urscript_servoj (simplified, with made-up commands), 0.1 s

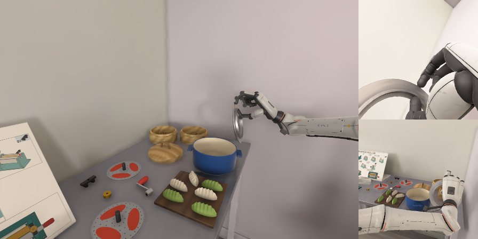R joints 41 -4 112 102 81 -146, 643 -181 242, 94 25 -24, 23 6 97, 13, tips 25 42 155, 25 88 157, 9 63 95, -14 59 85, -30 57 77. Torso joints 183. Base. Camera 283 630 428, 65 -70 -29, -73 -68 0
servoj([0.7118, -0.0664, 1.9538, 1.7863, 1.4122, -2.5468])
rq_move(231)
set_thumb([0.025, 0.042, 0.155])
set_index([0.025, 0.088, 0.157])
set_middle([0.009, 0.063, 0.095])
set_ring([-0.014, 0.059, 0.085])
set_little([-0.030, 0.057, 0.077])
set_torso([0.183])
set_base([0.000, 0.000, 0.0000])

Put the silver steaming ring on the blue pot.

servoj([0.7312, -0.0708, 1.8807, 1.6633, 1.5033, -2.4330])
rq_move(255)
set_thumb([0.025, 0.047, 0.153])
set_index([0.026, 0.085, 0.156])
set_middle([0.009, 0.063, 0.094])
set_little([-0.030, 0.057, 0.076])
